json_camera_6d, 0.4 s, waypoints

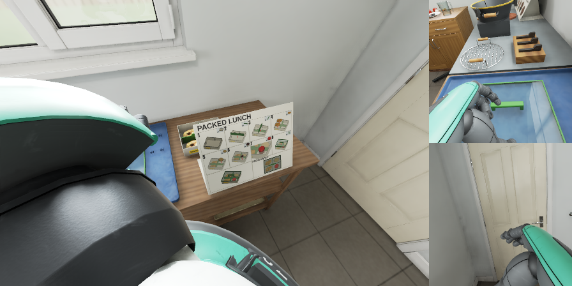R 424 -81 172, 10 -20 97, 95 -28 -15, 96, tips 15 -12 123, 21 106 124, 4 106 125, -13 107 122, -28 104 102. L -371 47 615, -22 29 93, 78 -52 35, 42, tips 15 -7 125, 15 -86 126, 6 -44 74, -10 -40 66, -21 -39 59. Base. Head 40 48. Camera 1454, -1 -66 -75
{"right": {"position": [0.424, -0.081, 0.172], "rotation": [-0.309, -0.938, -0.160, 0.946, -0.285, -0.155], "gripper": 0.096, "thumb": [0.015, -0.012, 0.123], "index": [0.021, 0.106, 0.124], "middle": [0.004, 0.106, 0.125], "ring": [-0.013, 0.107, 0.122], "little": [-0.028, 0.104, 0.102]}, "left": {"position": [-0.371, 0.047, 0.615], "rotation": [-0.589, -0.799, 0.116, 0.778, -0.524, 0.346], "gripper": 0.042, "thumb": [0.015, -0.007, 0.125], "index": [0.015, -0.086, 0.126], "middle": [0.006, -0.044, 0.074], "ring": [-0.010, -0.040, 0.066], "little": [-0.021, -0.039, 0.059]}, "base": [0.000, 0.000, 0.000], "head": [0.699, 0.838]}

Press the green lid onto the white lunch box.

{"right": {"position": [0.424, -0.081, 0.172], "rotation": [-0.309, -0.938, -0.160, 0.946, -0.285, -0.155], "gripper": 0.096, "thumb": [0.015, -0.012, 0.123], "index": [0.021, 0.106, 0.124], "middle": [0.004, 0.106, 0.125], "ring": [-0.013, 0.107, 0.122], "little": [-0.028, 0.104, 0.102]}, "left": {"position": [-0.428, 0.074, 0.610], "rotation": [-0.311, -0.906, 0.287, 0.943, -0.256, 0.212], "gripper": 0.042, "thumb": [0.015, -0.008, 0.125], "index": [0.015, -0.086, 0.126], "middle": [0.006, -0.044, 0.074], "ring": [-0.010, -0.040, 0.066], "little": [-0.021, -0.039, 0.059]}, "base": [0.000, 0.000, 0.000], "head": [0.699, 0.838]}
